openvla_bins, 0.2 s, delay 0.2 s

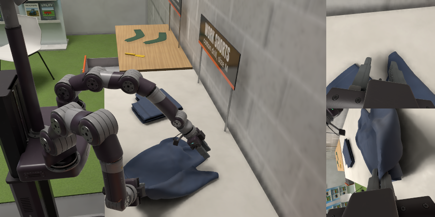R -88 314 1203, 28 7 96, 11 99 -10, 7. L 208 210 1443, 61 73 32, -20 53 -82, 40. Base. Camera 1857, 2 -84 -54

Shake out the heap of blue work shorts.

128 128 128 128 128 128 6 125 125 127 128 128 128 162 128 128 128
